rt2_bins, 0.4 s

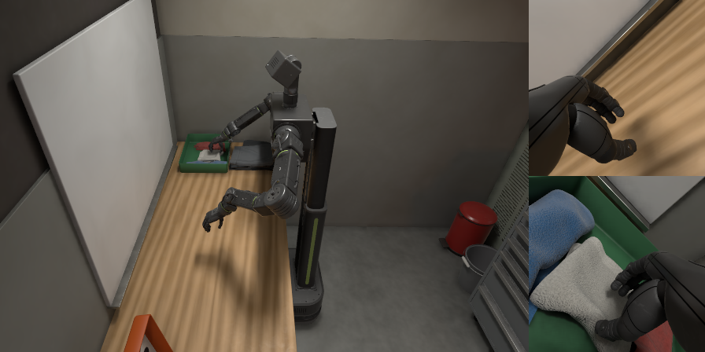R 446 -477 55, 12 -1 -99, 99 -5 12, 41, tips 13 13 105, 17 66 105, 4 66 105, -10 66 102, -23 68 92. L 378 308 163, -1 0 -100, -100 -1 1, 30, tips 13 -18 104, 17 -61 105, 3 -61 105, -11 -61 102, -23 -62 92. Base. Camera 208 1424 1254, -3 -81 -59, -100 2 2

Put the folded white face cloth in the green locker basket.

0 124 129 145 130 130 124 41 128 116 128 128 140 128 128 140 128 128 140 128 128 137 126 128 128 128 128 128 128 158 128 128 128 128 128 128 128 128 128 128 128 128 128 128 128 128 128 128
